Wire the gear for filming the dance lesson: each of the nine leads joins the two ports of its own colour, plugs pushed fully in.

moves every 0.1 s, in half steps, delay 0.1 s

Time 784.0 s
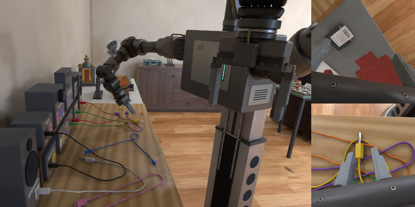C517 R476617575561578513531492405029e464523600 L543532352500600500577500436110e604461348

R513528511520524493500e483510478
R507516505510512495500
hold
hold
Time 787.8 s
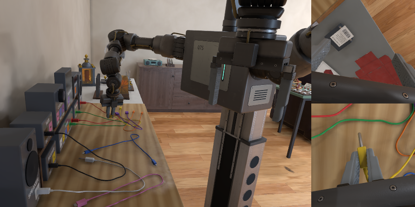C517 R443613540481596519582505556014e449514577 L543532352500600500577500436110e604461348

R459500428500438522500
R460500427502438522500e480502452
R462502425506438524500e480506445
R463500424510440525500
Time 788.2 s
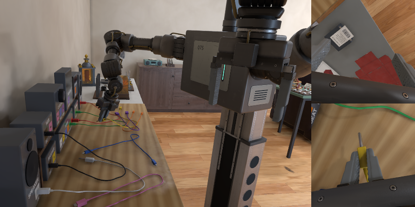C517 R435613526462592509551513585014e445515567 L543532352500600500577500436110e604461348

R469502424514444529500
R472504423519450533500
R476508422522452536500
R474512423523454535500
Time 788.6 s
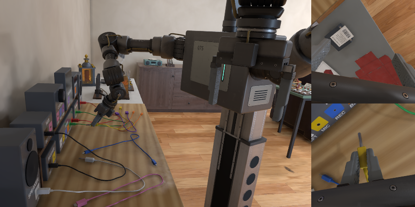C517 R429614511441581502515508599014e441519548 L543532352500600500577500436110e604461348

R464518432516456525500
R451526443509458516500
R442528461503466510500
R445532477500480504500e509526572
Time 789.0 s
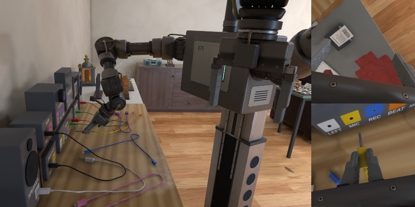C517 R421619499432573492487500599014e441525546 L543533352500600500577500436110e604461348

R458526488e508526552
R477516493
hold
hold
